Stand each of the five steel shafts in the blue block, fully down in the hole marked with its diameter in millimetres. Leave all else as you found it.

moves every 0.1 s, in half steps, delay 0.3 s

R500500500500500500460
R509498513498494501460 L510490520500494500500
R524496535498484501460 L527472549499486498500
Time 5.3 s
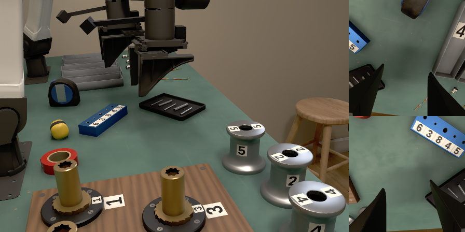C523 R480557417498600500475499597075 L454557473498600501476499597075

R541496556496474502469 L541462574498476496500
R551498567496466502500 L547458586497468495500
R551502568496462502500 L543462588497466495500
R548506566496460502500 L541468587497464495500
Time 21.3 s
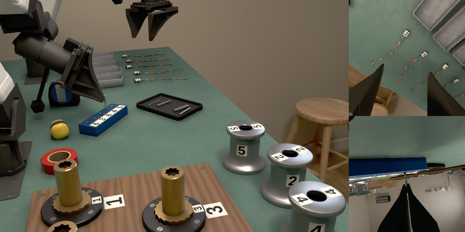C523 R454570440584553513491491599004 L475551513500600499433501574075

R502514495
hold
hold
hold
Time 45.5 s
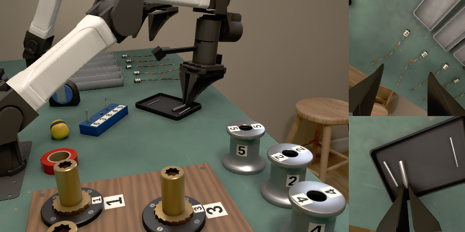C523 R502579452489599496439497579007 L475551513500600499433501574075

R461452484518520464500
R455470480515520468500
R451482477514520469500
R451484477514520469500
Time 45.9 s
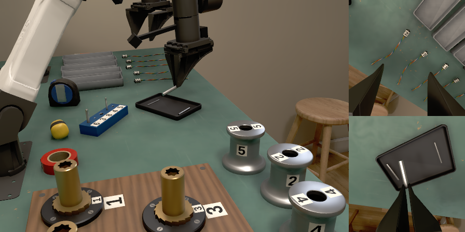C523 R496567450510599507447500585007 L475551513500600499433501574075

R454482478515520466500
R455480480515520466500
R452484479515520466500
R452488479515520468500
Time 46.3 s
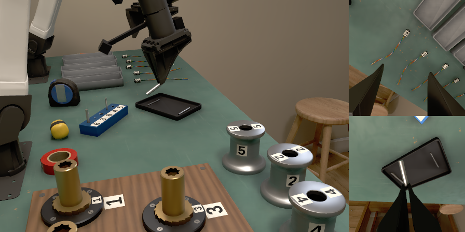C523 R489564446528595512457501590007 L475551513500600499433501574075

R452492479515520468500
R455492480516520465500
R454494478518520464500
R449502474516520465500
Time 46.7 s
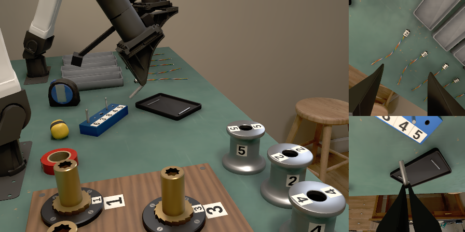C523 R478560442550585516470500595007 L475551513500600499433501574075

R445506474515520468500
R441512475514520469500
R445514478514518469500
R454522483509512478500
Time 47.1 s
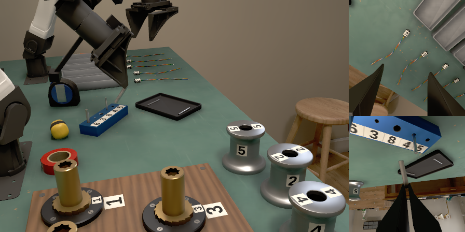C523 R470560438567573516480497598007 L475551513500600499433501574075

R470524488503504487500
R484516495
hold
hold
